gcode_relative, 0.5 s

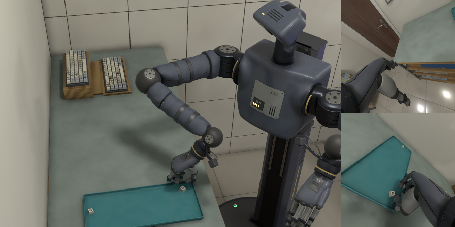R 456 -104 27, 1 0 -100, 79 -62 1, 11, tips 17 28 106, 18 66 107, 7 43 74, -10 40 66, -21 39 59. L 460 351 225, 0 0 -100, -100 0 0, 96, tips 15 12 123, 21 -106 124, 4 -106 125, -13 -107 122, -28 -104 102. Base. Camera 1396 694 1284, -59 -54 -61, -68 74 1

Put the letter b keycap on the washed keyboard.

T1 G91 G1 X-1.4 Y0.6 Z-1.6 A0.0 B0.1 C-19.7 S11.4
